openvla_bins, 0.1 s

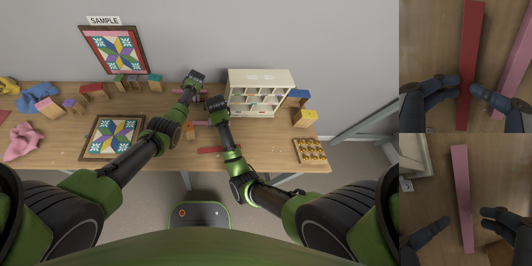R 67 -67 861, 0 50 87, -1 87 -50, 49, tips 0 -34 132, 12 31 132, -12 33 134. L -22 -212 969, 0 50 87, -6 -87 49, 15, tips 0 15 129, 12 -17 131, -12 -17 131. Base. Head 0 60. Camera 747, 0 -50 -87

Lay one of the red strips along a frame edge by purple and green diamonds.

128 128 128 128 128 128 69 128 126 128 128 130 128 128 129 128 128 127 127 128 128 128 1 128 128 128 128 128 128 128 128 128 128 128 128 128 128
